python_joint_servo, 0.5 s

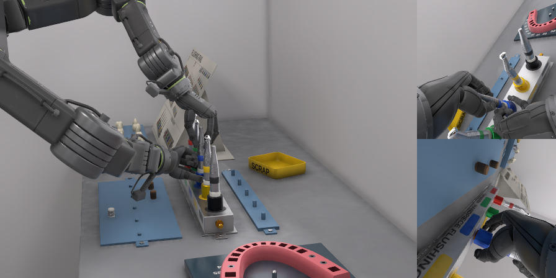R joints 55 31 -97 101 -25 -40 18, 541 9 56, 91 -6 -41, 7 100 0, 40, tips 12 13 104, 20 66 106, 5 66 106, -8 33 55, -18 33 47. L joints 105 19 -125 102 55 -45 83, 540 9 134, -1 1 -100, -93 36 1, 8, tips 13 -27 104, 19 -50 107, 3 -46 105, -10 -40 102, -23 -42 91. Torso joints 809. Base. Camera 329 -1433 514, 15 96 -25, 99 -16 -3
right.servo_j([0.962, 0.533, -1.694, 1.766, -0.442, -0.702, 0.321])
right.gripper.move(0.040)
right.move_thumb(0.012, 0.013, 0.104)
right.move_index(0.020, 0.066, 0.106)
right.move_middle(0.005, 0.066, 0.106)
right.move_ring(-0.008, 0.033, 0.055)
right.move_little(-0.018, 0.033, 0.047)
left.servo_j([1.825, 0.333, -2.185, 1.776, 0.955, -0.777, 1.449])
left.gripper.move(0.008)
left.move_thumb(0.013, -0.027, 0.104)
left.move_index(0.019, -0.050, 0.107)
left.move_middle(0.003, -0.046, 0.105)
left.move_ring(-0.010, -0.040, 0.102)
left.move_little(-0.023, -0.042, 0.091)
torso.move(0.809)
base.move(0.000, 0.000, 0.000)

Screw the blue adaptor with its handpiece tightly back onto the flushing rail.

right.servo_j([0.995, 0.595, -1.700, 1.734, -0.513, -0.424, 0.359])
right.move_ring(-0.008, 0.034, 0.055)
right.move_little(-0.018, 0.033, 0.049)
left.servo_j([1.696, 0.459, -2.042, 1.579, 1.818, -0.518, -0.213])
left.gripper.move(0.000)
left.move_thumb(0.014, -0.046, 0.098)
left.move_index(0.017, -0.032, 0.100)
left.move_middle(0.004, -0.040, 0.103)
left.move_ring(-0.010, -0.041, 0.102)
